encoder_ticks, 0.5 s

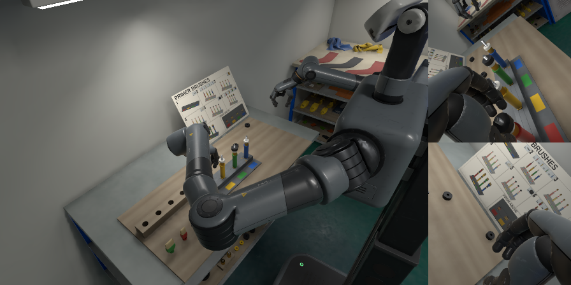R joints -17 61 13 126 64 -65 1, 471 -391 174, 0 0 -100, 94 35 0, 34, tips 17 21 124, 26 72 125, 6 72 124, -13 40 66. L joints 50 69 -55 110 106 -59 -47, 517 145 157, 0 -1 -100, -2 100 -1, 36, tips 17 -21 124, 26 -73 125, 6 -73 124, -13 -40 66. Torso joints 749. Camera 38 711 875, 48 -61 -63, -81 -58 -6
1856,2740,2201,3482,2782,1307,2055,34,17,21,124,26,72,125,6,72,124,-13,40,66,2621,2829,1424,3301,3256,1377,1511,36,17,-21,124,26,-73,125,6,-73,124,-13,-40,66,749

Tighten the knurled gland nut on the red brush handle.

1857,2741,2201,3482,2782,1308,2055,34,17,22,123,26,73,125,6,72,124,-13,40,66,2622,2826,1423,3297,3254,1379,1515,22,17,-28,124,25,-63,125,6,-67,124,-13,-40,67,749
